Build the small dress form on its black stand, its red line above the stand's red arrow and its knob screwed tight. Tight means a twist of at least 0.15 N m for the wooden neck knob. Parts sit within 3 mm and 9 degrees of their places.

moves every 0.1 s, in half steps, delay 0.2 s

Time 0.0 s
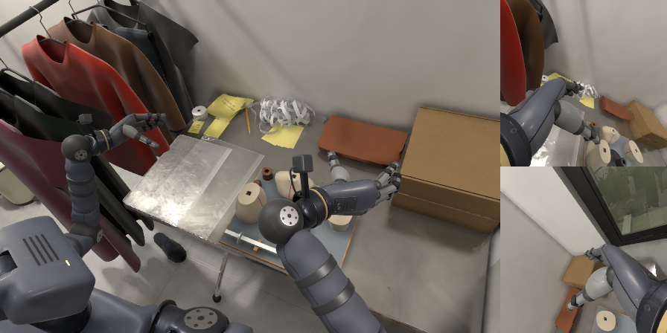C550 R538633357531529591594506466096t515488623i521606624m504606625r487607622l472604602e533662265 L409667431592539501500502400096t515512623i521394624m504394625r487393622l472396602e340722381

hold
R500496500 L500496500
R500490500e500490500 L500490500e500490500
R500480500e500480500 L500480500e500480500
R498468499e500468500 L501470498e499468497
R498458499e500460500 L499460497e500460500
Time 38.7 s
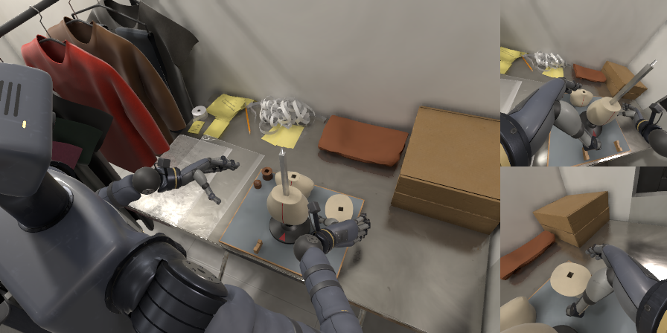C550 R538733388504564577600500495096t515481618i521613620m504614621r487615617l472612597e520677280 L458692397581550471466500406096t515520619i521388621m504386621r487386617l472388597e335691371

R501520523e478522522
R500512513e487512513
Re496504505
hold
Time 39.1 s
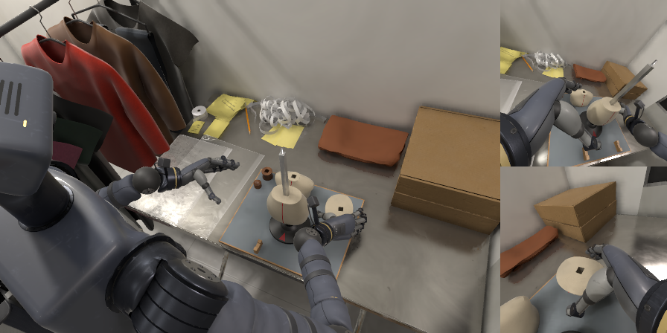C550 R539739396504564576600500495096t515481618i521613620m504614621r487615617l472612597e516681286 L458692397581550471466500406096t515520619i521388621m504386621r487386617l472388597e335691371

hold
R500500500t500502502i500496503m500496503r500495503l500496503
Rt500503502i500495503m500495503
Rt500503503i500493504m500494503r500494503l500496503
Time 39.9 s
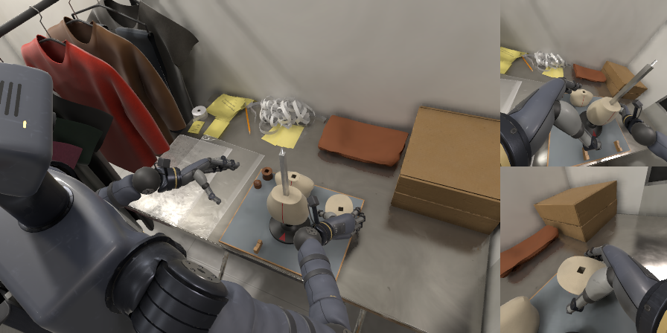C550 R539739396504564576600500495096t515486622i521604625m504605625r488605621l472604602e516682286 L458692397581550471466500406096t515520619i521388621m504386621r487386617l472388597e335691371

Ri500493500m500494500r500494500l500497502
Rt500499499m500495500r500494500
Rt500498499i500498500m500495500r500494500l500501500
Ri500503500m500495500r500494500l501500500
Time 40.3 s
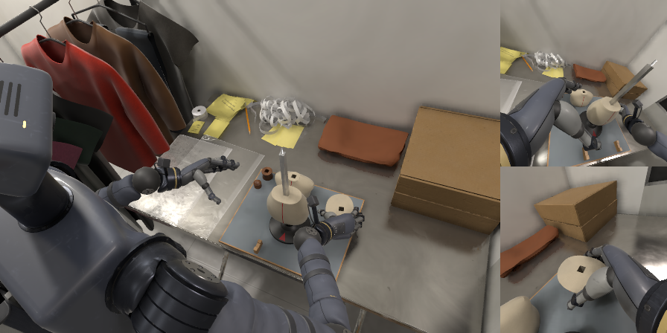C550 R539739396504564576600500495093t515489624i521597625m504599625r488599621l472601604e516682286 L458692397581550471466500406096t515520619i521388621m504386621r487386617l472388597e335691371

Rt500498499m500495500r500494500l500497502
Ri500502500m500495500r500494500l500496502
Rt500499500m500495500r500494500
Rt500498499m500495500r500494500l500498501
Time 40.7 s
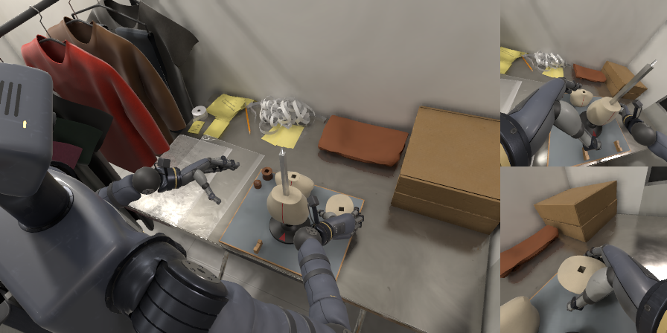C550 R539739396504564576600500495095t515487622i521601625m504594625r488591621l472598605e516682286 L458692397581550471466500406096t515520619i521388621m504386621r487386617l472388597e335691371

Rt500499500m500495500r500494500l500498501
Rm500495500r500494500l500497501
Rm500495500r500495500l500496502
Rt500516504i500492502m500497500r500505500l500496502
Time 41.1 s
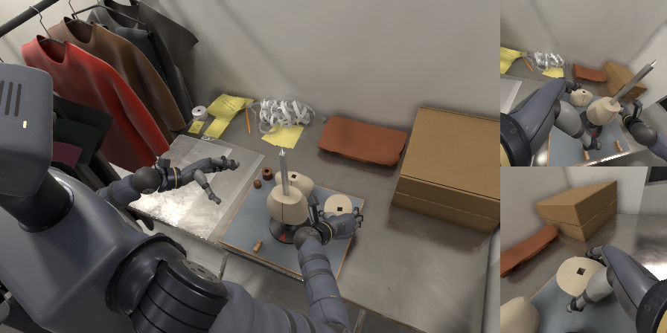C550 R539739396504564576600500495095t515485622i521601625m504588625r488585621l472595607e516682286 L458692397581550471466500406096t515520619i521388621m504386621r487386617l472388597e335691371

Rt501533505i500483503m500494500r500507500
Rt501547502i499476502m500490498r500505500
R500494500t500538501m500484498r500501500
R501484498500498500500t500537501i499475499m500477496r500494500l500496500
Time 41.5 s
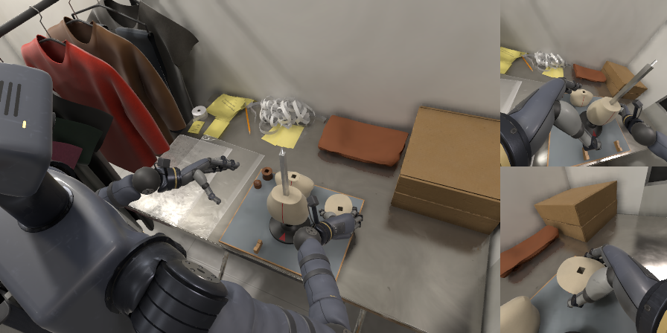C550 R539739396504564576600500495078t516500625i521595627m504591626r488590621l472590609e516682286 L458692397581550471466500406096t515520619i521388621m504386621r487386617l472388597e335691371

R501464498500494500500t501534501i500474499m501475496
R502444494500488500500t501535501
R500422487500478500500r500495500
R497408482499472502500e557430455
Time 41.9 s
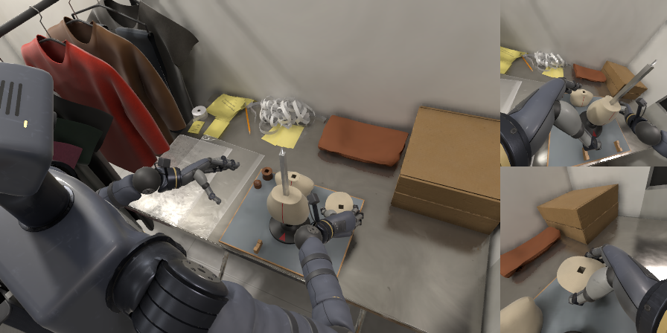C550 R539732396501564576600500499080t515497625i521593626m504591626r487588621l473583611e519678283 L458692397581550471466500406096t515520619i521388621m504386621r487386617l472388597e335691371

R495398484499468502500e559418456
R493396489499464502500e553414461
R489394496501464503500e546416469
R485392499502464501500e542416476
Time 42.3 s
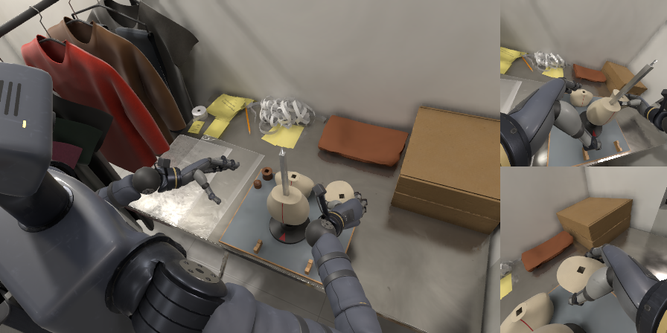C550 R537712392483565574598501522080t515497625i521593626m504591626r487588621l473583611e531663274 L459692397581550471466500406096t515520619i521388621m504386621r487386617l472388597e335691371

R482392505500466500500t500538500e535420484
R480392508500466500500e530422493
R479394512502466501500
R477396513502466501500
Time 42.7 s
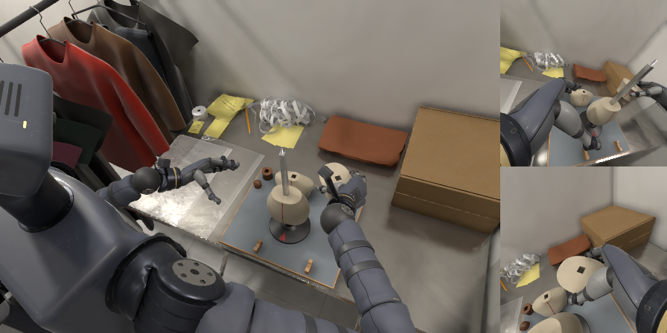C550 R533689393465564568589501545079t515498625i521593626m504591626r487588621l473583611e538646270 L458692397581550471466500406096t515520619i521388621m504386621r487386617l472388597e335691371

R474396517499466502500
R469396517500468500500t499535501l499503498
R465398516500468500500
R461402515500466500500
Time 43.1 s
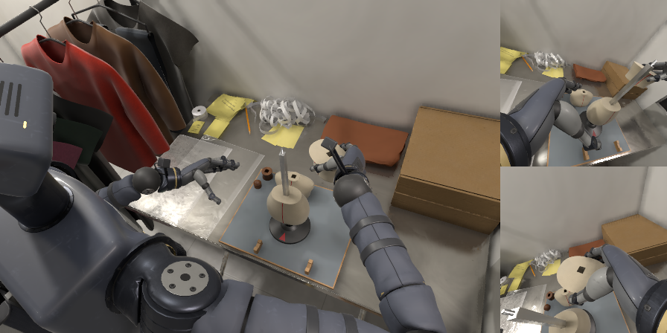C550 R527667396449564558576501565079t515498625i521593626m504591626r487588621l473583611e542633272 L458692397581550471466500406096t515520619i521388621m504386621r487386617l472388597e335691371

R453404514500466500500
R446408510500466500500e508474528
R437424500500464500500e506478527
R431440492500464500500e504486527
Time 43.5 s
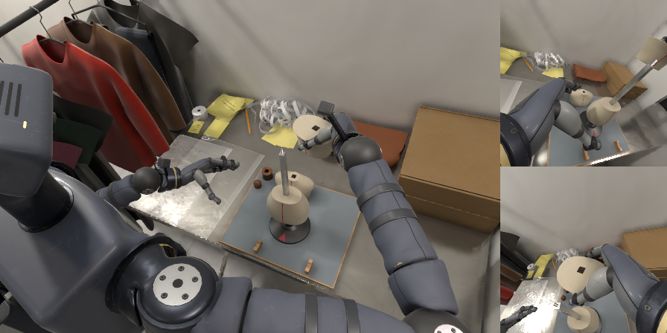C550 R517646398437564544558501582080t514496625i521593626m504590626r487588621l473583611e544626277 L459692397581550471466500406096t515520619i521388621m504386621r487386617l472388597e335691371

R432472484500466500500e503498518
R440498478502468501500e500506506 Le499500504
R458514480502476501500
R477516486500484500500
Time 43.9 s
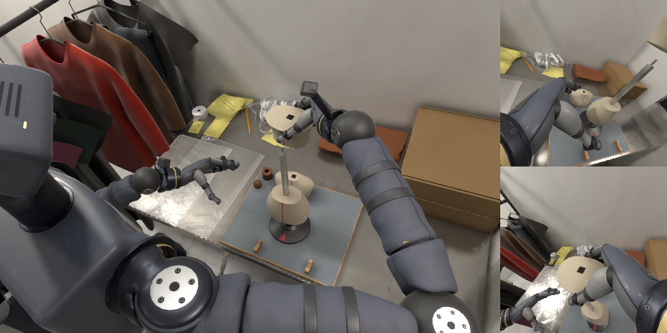C550 R502639395428564527535500593080t514496625i521593626m504590626r487588621l473583611e544625281 L458692397581550471466500406096t515520619i521388621m504386621r487386617l472388597e335692372

R492512493
R499504497500498500500
hold
Rt501536501l499504498
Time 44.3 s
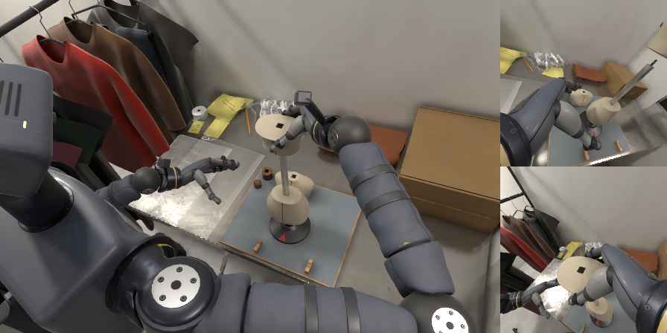C550 R499642392427564522529500596080t514496625i521593626m504590626r487588621l473583611e544626281 L458692397581550471466500406096t515520619i521388621m504386621r487386617l472388597e335691372

hold
R498502499
R498506499501502498500
R498514499
R499520497501502496500
R499526497
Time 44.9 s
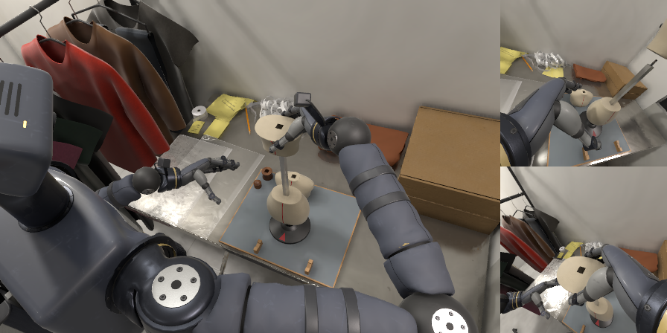C550 R499643392427565523529499596080t515497625i521593626m504590626r487588622l473583611e544627280 L458692397581550471466500406096t515520619i521388621m504386621r487386617l472388597e335691372

R498530499
R498536499
R500540500t500534501i500475499
R502554501
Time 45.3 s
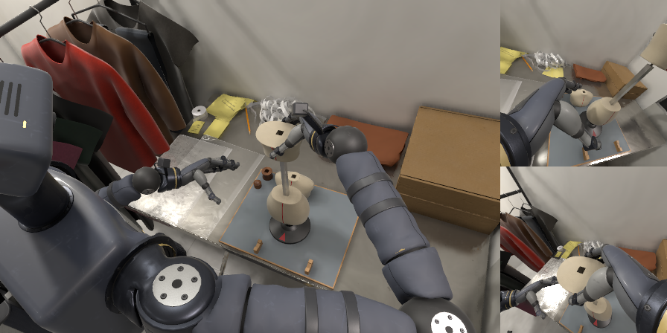C550 R499649392428566523530499595080t515497625i521593626m504590626r487588622l473583611e544629279 L458692397581550471466500406096t515520619i521388621m504386621r487386617l472388597e335691372

R502568501500498500500
R500584500
R500592500500498500500
R500598500500498500500e494530506
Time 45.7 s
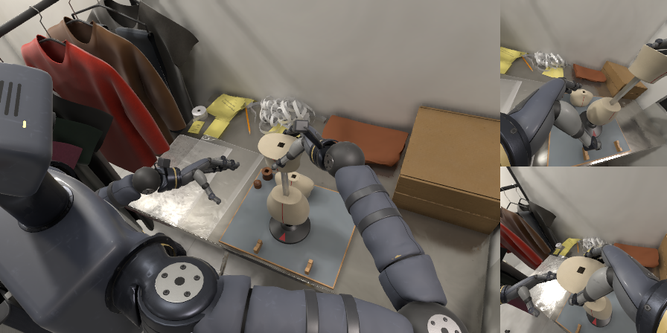C550 R499661392428566523529499596080t514496625i521592626m504590626r487587622l473583611e543634279 L458692397581550471466500406096t515520619i521388621m504386621r487386617l472388597e335691372

R502596501
R502586501500498500500
R501574498
R500554500
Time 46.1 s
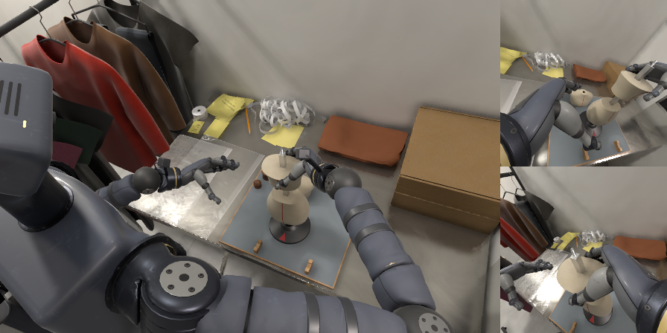C550 R499682392428565522528499596079t514497625i521592626m504590626r487587622l473584611e541642281 L458692397581550471466500406096t515520619i521388621m504386621r487386617l472388597e335691372

R500536500
R500520500
R500510500
R500504500
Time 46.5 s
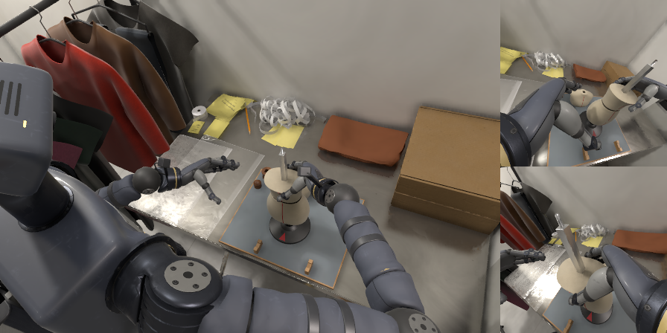C550 R499693392427565521527499596079t514497625i521592626m504590626r487587622l473584611e540646281 L458692397581550471466500406096t515520619i521388621m504386621r487386617l472388597e335691372

hold
hold
Rt500517502i500487500m500488498r500498500l500501500
Rt499500500i499500500m500499500r499500500l500500501
Rt500499500i500502500m500502500r500502500l500502500
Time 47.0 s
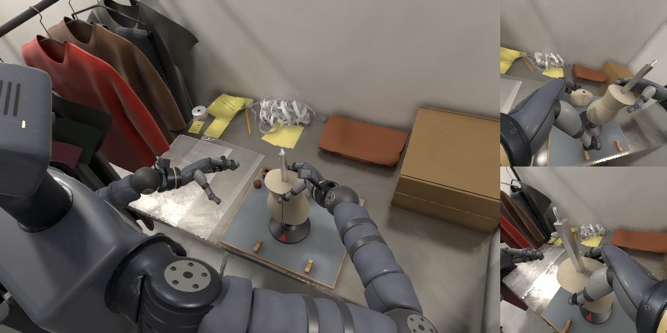C550 R499693392428565521527499596080t515496625i521592626m504590626r487587622l473584611e540646281 L458692397581550471466500406096t515520619i521388621m504386621r487386617l472388597e335691372

Rt500498500i500503500m500503500r500503500l500503499
Rt500499500i500503500m500503500r500504500l500505499
Rt499495499i500506500m500512500r500512500l499512496
Rt499484492i500517494m500520496r500519497l500519492
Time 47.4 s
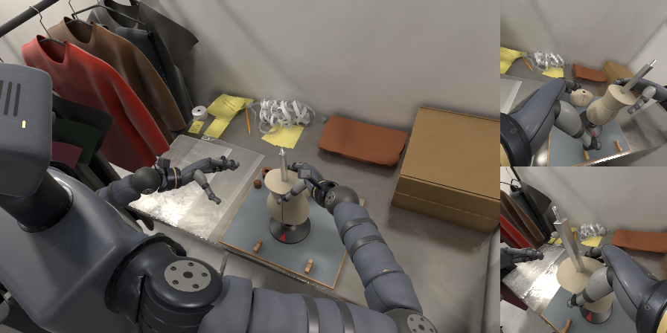C550 R499693392428566521527499596089t516491624i521597626m504594626r487591622l473588610e540646281 L458692397581550471466500406096t515520619i521388621m504386621r487386617l472388597e335691372

Rt499482491i500518493m500517496r500518497
Rt499487491i500511494r500513497l500513492
R500500500t500500499l499508495
Rt500506503l499506496
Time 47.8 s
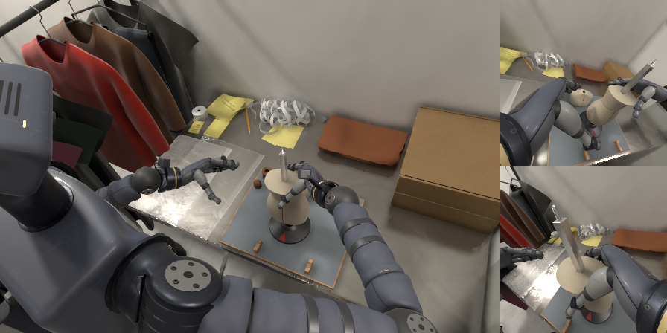C550 R499693392428566521527499596096t515474616i521611622m504612623r487610619l473604603e540646281 L458692397581550471466500406096t515520619i521388621m504386621r487386617l472388597e335691372

hold
Rt500504501l500503498
hold
R505498497
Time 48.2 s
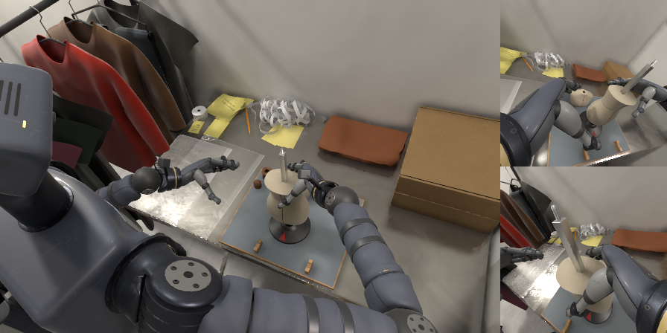C550 R499694392427566521527499596096t515481619i521611622m504613622r487613618l472608600e540646281 L458692397581550471466500406096t515520619i521388621m504386621r487386617l472388597e335691372

R516496495
R535494490
R551490485
R563488481
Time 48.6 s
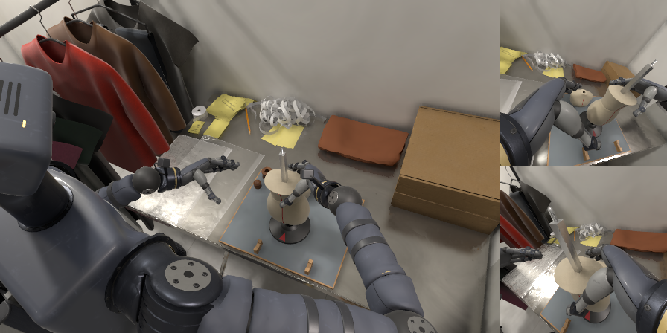C550 R504692391428566521527499596096t515482619i521611622m504613622r487613618l472611598e540646280 L458692397581550471466500406096t515520619i521388621m504386621r487386617l472388597e335691372

R565488481
R554488484
R537492489
R521494494
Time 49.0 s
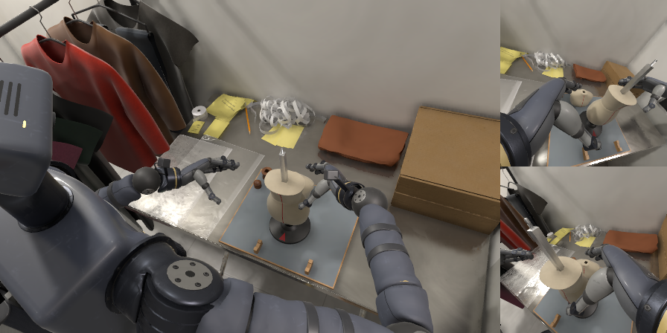C550 R517690387428565521527499596096t515482619i521611622m504613622r487613618l472611598e539646276 L458692397581550471466500406096t515520619i521388621m504386621r487386617l472388597e335691372

R509498499
hold
hold
R498500499
